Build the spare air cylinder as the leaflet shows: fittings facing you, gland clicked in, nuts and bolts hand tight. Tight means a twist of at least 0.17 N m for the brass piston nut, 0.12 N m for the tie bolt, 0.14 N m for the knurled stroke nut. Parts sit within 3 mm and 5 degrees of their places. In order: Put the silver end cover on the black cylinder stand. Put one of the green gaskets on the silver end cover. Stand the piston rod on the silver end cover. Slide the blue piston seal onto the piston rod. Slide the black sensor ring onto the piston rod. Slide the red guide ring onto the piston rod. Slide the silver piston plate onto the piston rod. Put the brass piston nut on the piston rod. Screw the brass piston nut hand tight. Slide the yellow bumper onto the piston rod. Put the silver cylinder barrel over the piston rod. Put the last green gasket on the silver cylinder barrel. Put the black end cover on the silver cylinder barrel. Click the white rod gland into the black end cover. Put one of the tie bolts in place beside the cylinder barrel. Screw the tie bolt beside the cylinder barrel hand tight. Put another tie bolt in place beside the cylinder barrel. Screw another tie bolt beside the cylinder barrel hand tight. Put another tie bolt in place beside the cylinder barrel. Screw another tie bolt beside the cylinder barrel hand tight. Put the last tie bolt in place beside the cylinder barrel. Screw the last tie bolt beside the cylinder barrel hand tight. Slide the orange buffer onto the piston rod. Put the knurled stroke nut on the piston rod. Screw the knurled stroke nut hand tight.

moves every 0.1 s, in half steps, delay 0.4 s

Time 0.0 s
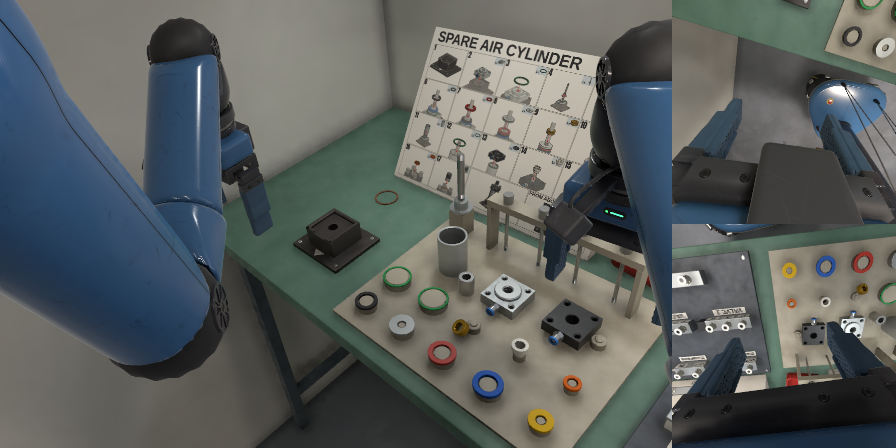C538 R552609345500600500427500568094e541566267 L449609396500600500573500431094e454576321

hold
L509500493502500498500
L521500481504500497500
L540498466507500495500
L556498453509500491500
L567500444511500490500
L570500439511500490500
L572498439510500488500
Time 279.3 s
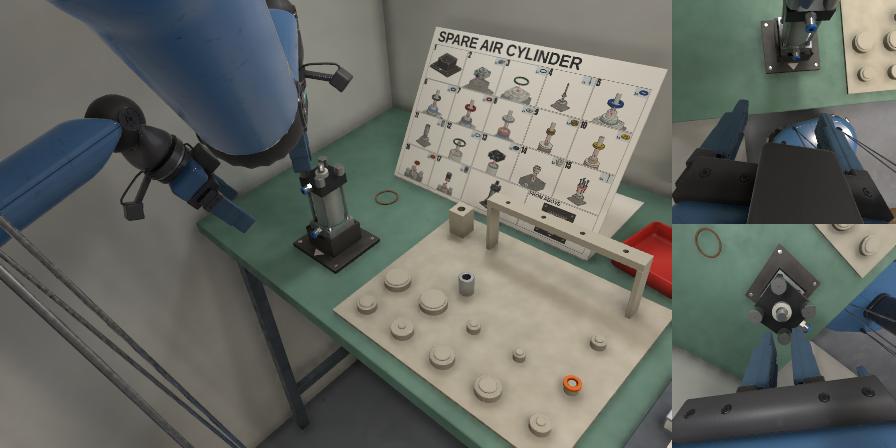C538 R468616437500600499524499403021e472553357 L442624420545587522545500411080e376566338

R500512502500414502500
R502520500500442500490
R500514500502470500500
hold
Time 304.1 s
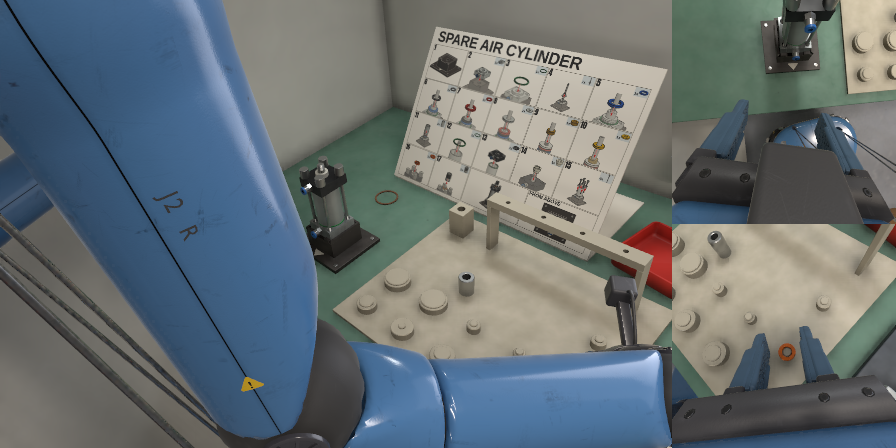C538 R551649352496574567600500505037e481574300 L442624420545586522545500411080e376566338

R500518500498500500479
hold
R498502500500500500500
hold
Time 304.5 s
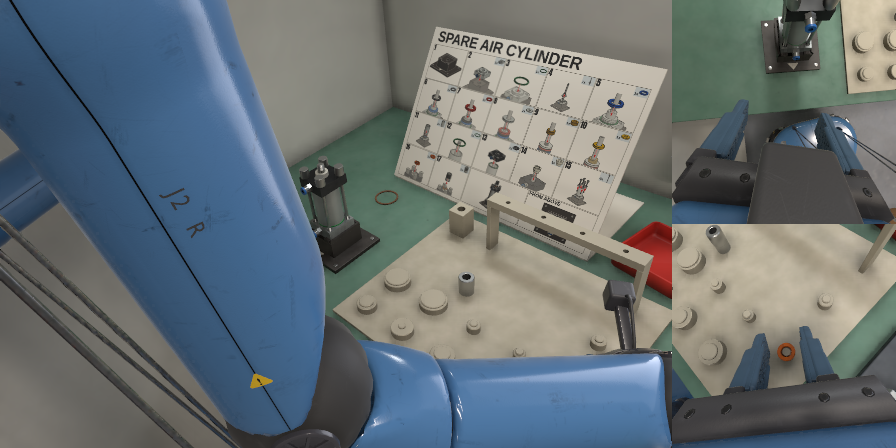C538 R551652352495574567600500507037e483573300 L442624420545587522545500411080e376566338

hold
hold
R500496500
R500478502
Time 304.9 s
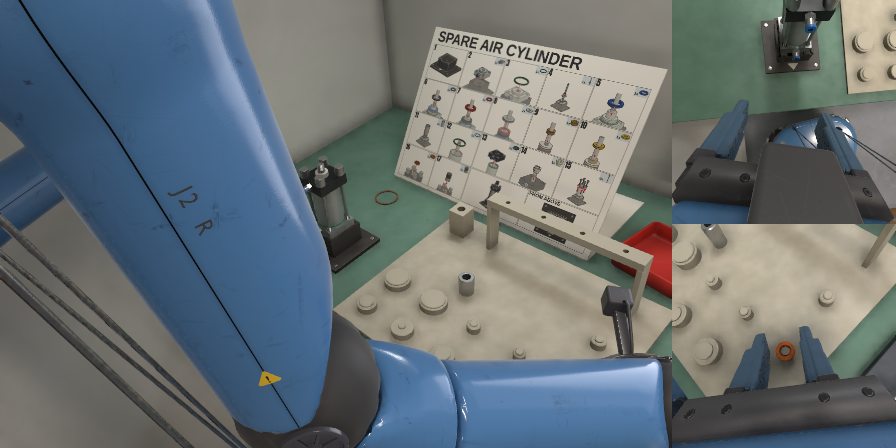C538 R551653352495574567600500507024e483573301 L442624420545586522545500411080e376566338

R493458509500498500492
R467452535500486500500
R440456564500474500500
R423456580500464500500
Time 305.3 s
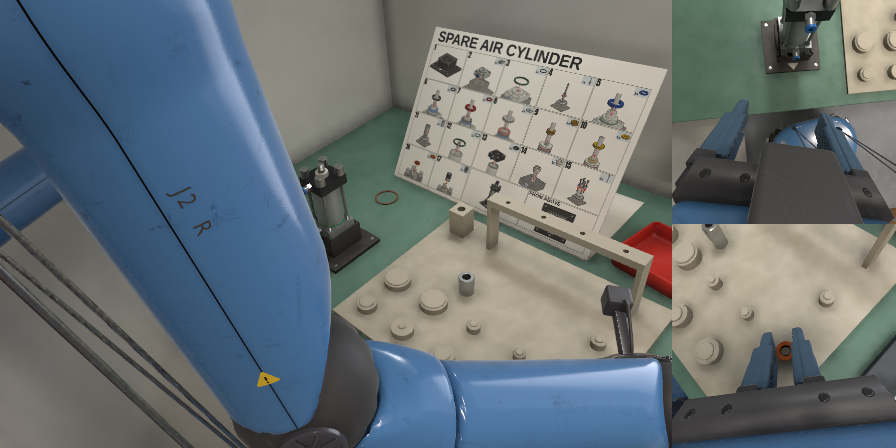C538 R551651352495574567600500507021e482573300 L442624420545587522545500411080e376566338

R420456584502456502500
R420456584502454502500
R420456584502454502500
R420456584502454502500
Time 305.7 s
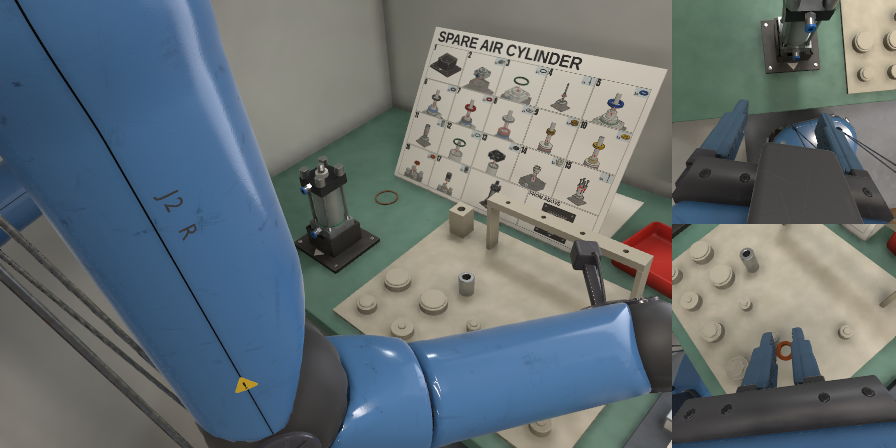C538 R540641364484575564597500524021e477574300 L442624420545586522545500411080e376566338

R420456584500454502500
R422454584500454500500
R422454584502454502500
R422456582502454502500
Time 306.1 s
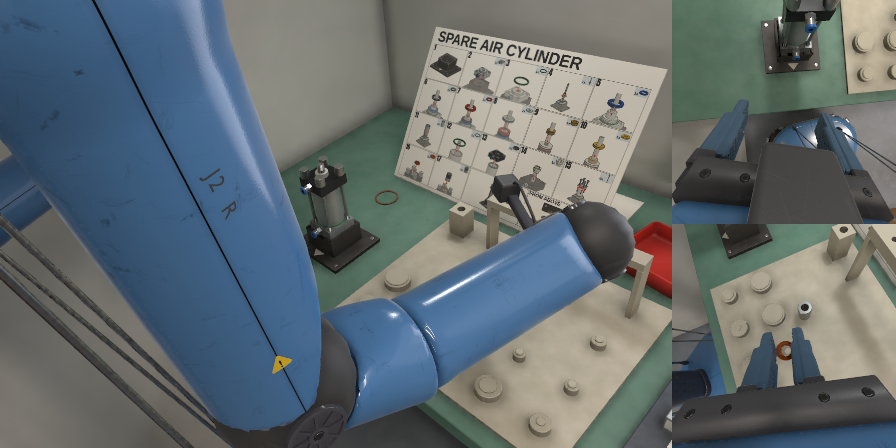C538 R522632383463575555583500555021e481573303 L442624420545587522545500411080e376566338

R422456582500456502500
R422454582500456502500
R424454582500454500500
R424456582500454500500
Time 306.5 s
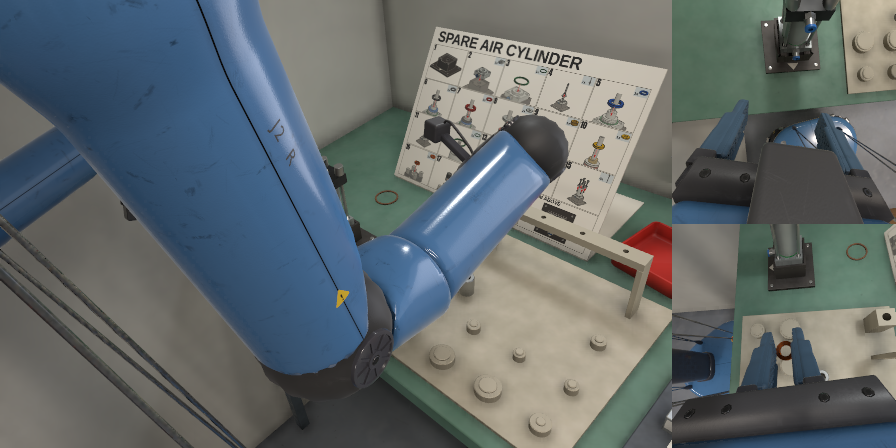C538 R505623401447575540560500580021e488572315 L442624420545587522545500411080e376566338

R424462582500456502500
R427478579502462502500
R435494575502470500500
R451504555500480500500
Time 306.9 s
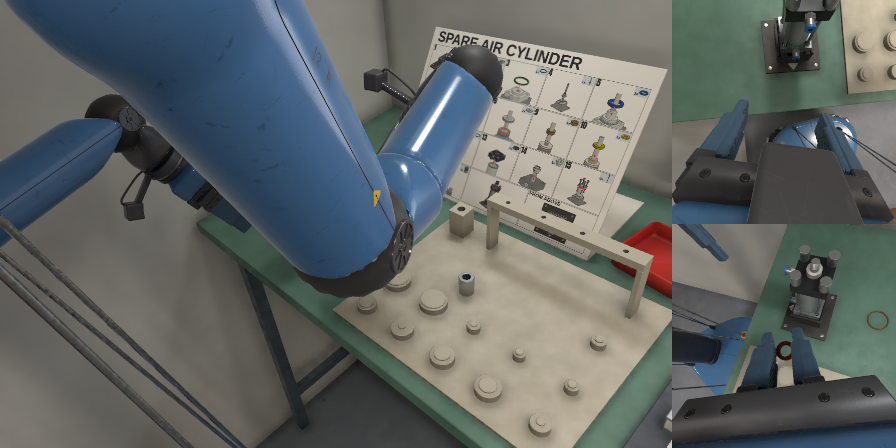C538 R488613419436575519529501596021e492565335 L442624420545587522545500411080e376566338

R469508535500488500500
R486506517
hold
hold
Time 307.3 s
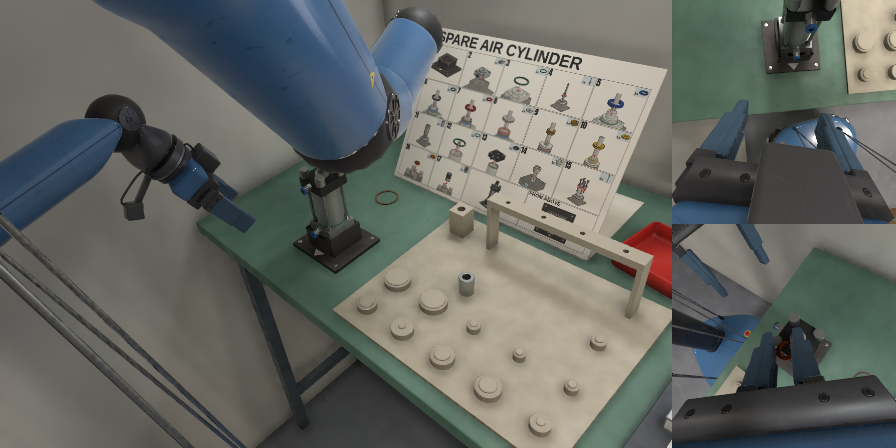C538 R474611435433574503506501600021e492551357 L442624420545587522545500411080e376566338

hold
hold
hold
R500510500502508500500
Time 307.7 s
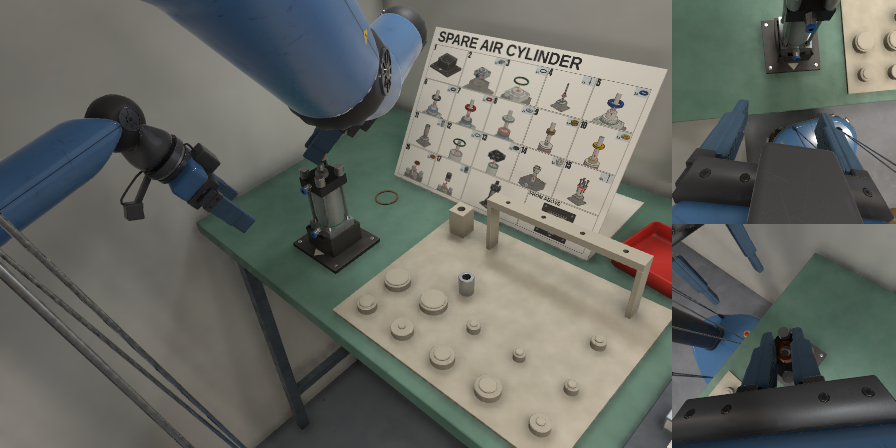C538 R472612437433574502504500600021e492548361 L442624420545587522545500411080e376566338

R500518500502518500500
R500516500500528500500
R502506502500534500500
R500504502500538500500
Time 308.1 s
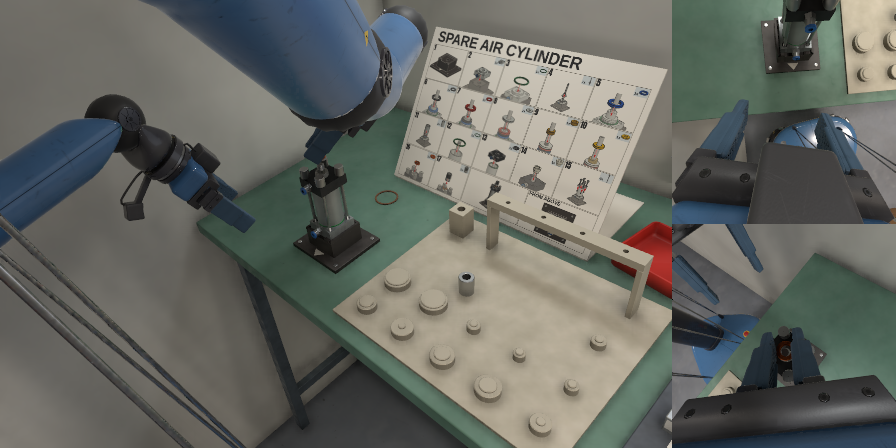C538 R472613437433574504506500600021e492549359 L442624420545587522545499411080e376566338

R500506504500538500500
R500508504500538500500
R500508504500538500500
R501510506500538500500
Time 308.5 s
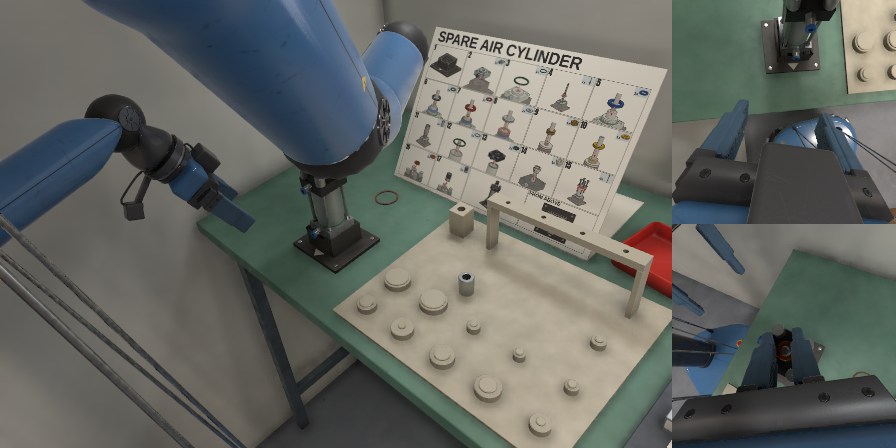C538 R473615437436574520530500595021e489557349 L442624420545586522545500411080e376566338

R503510506500538500500
R504508504502540500500
R502508504502536500500
R500506502500522500500
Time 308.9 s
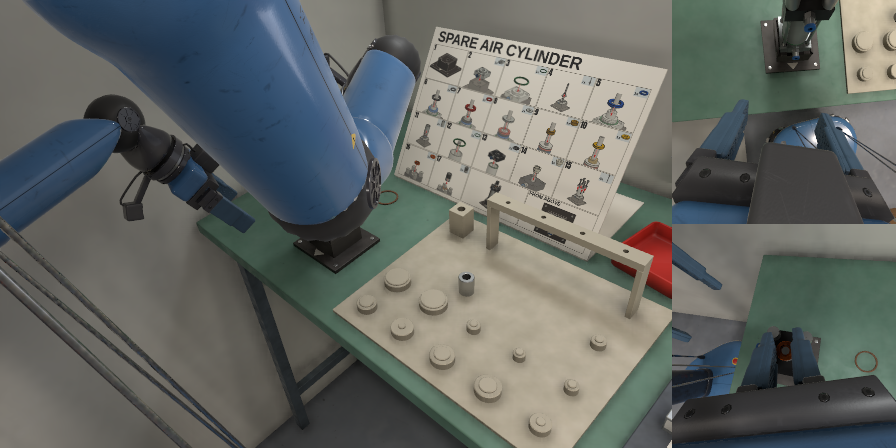C538 R473616438444574537556501583021e486564339 L442624420545586522545500411080e376566338

R500504502
hold
hold
R500504502500500498514
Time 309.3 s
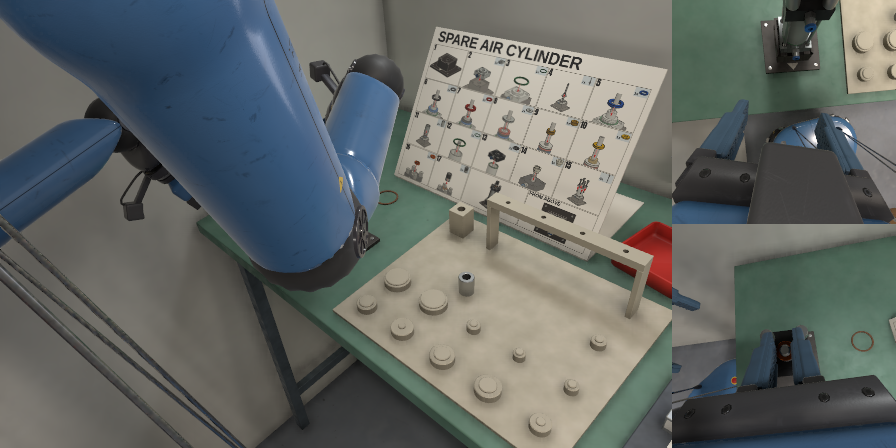C538 R473617438455574550574500567021e483568331 L442624420545586522545500411080e376566338

R500504502500500498506
hold
hold
hold
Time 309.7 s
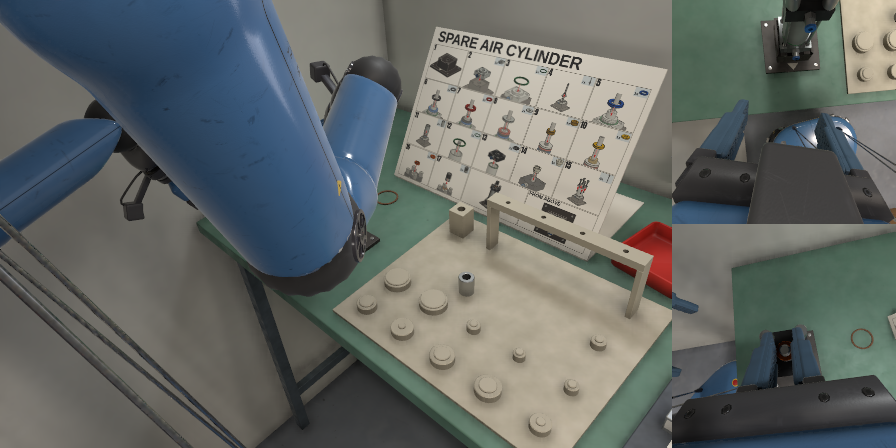C538 R473618438456575550575500566021e483568331 L442624420545586522545500411080e376566338

hold
R500488500
R500468500
R511464491500492498511
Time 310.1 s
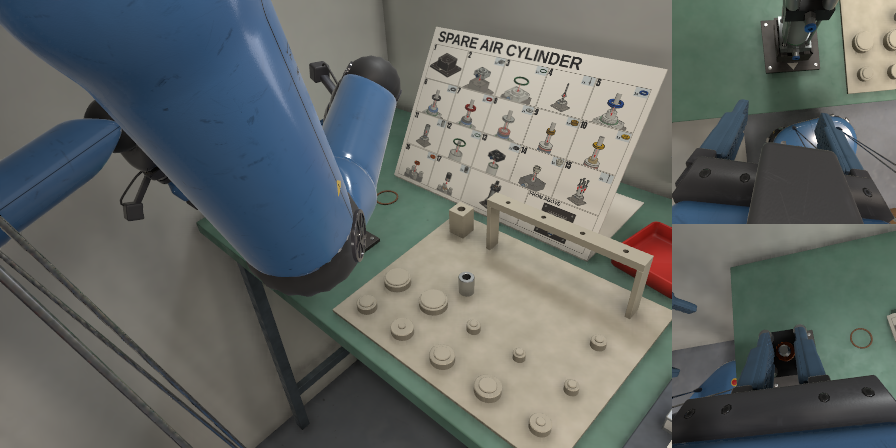C538 R473618438456575550575500566026e483568331 L442624420545587522545500411080e376566338

R533480471495480494500
R554506455491464487500
R563530446488446479500
R566546439488434475500
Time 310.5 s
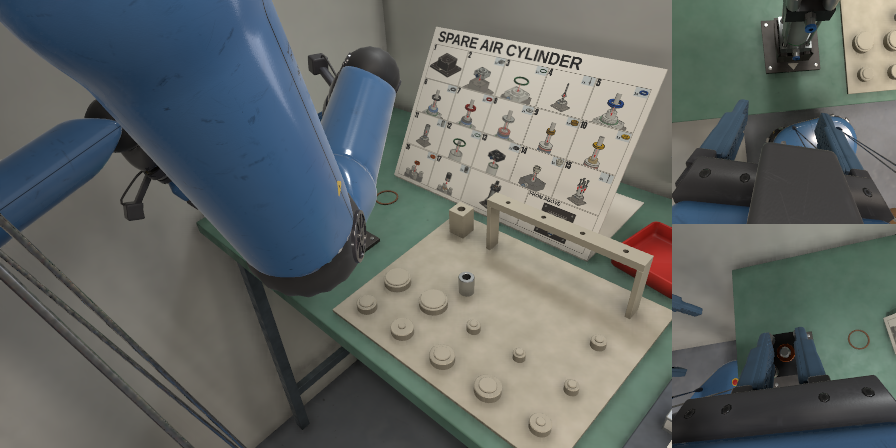C538 R474613438455575549573499568027e483568331 L442624420545586522545500411080e376566338

R570550439487430473500
R570548439491430473500
R573546441495430470500
R575548441497430470500
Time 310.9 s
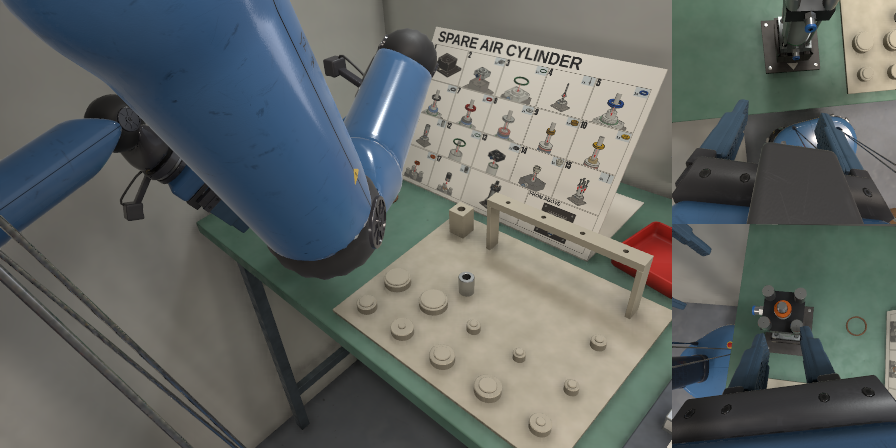C538 R487618426453584525544497590038e489565336 L442624420545586522545500411080e376566338

R577548442501430470500
R575548444507430469500
R575548446511430471500
R574546451511432473500
